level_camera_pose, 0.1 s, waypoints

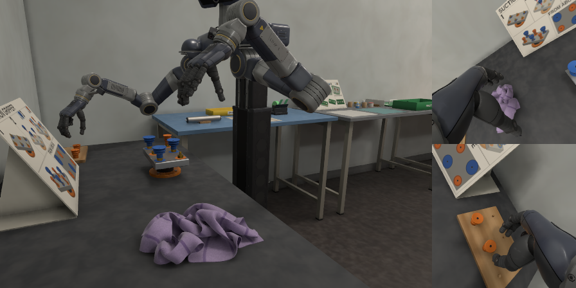R -587 255 1201, 0 100 2, -56 2 -83, 45, tips 15 17 124, 24 76 125, 6 76 125, -10 40 66, -22 39 60. L -35 73 762, 0 100 0, 84 0 54, 96, tips 15 12 123, 21 -106 124, 4 -106 125, -13 -107 122, -28 -104 102. Base. Camera 1213, 0 25 97, 100 0 0
R353564550500600502444502417045t500500500i500500500m500500500r500500500l500500500 L491518441500600500584500554096t500500500i500500500m500500500r500500500l500500500 B500500500

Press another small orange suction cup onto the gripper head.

R353569550500600502444502417045i500501500m499500500r500501500l500501500 L491518440500600500584500554096
